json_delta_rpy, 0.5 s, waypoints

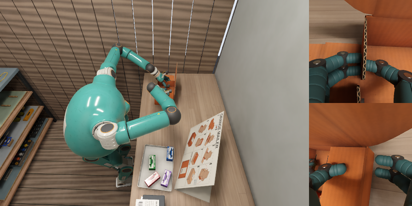R 480 145 75, 59 19 -78, -12 -94 -32, 44, tips 0 -31 128, 12 31 130, -12 30 130. L 540 350 15, 67 -23 -71, -32 -95 0, 0, tips 0 10 129, 12 -4 130, -12 -5 129. Base. Camera 203 -694 1030, 12 65 -75, 98 -20 -1

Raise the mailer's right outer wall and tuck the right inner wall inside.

{"right": {"position": {"x": 6.7, "y": 12.9, "z": -22.0}, "rotation": {"roll": -1.2, "pitch": -0.2, "yaw": -0.7}, "grip": 0.37, "thumb": {"thumb_x": 0.0, "thumb_y": -1.3, "thumb_z": 1.0}, "index": {"index_x": 0.0, "index_y": 0.1, "index_z": 0.0}, "middle": {"middle_x": 0.0, "middle_y": 0.9, "middle_z": 0.9}}, "left": {"position": {"x": 2.3, "y": 0.3, "z": -15.3}, "rotation": {"roll": -1.4, "pitch": -2.5, "yaw": 0.2}, "thumb": {"thumb_x": 0.0, "thumb_y": -16.4, "thumb_z": -12.0}, "index": {"index_x": 0.0, "index_y": 13.6, "index_z": -8.9}, "middle": {"middle_x": 0.0, "middle_y": 12.3, "middle_z": -7.9}}}
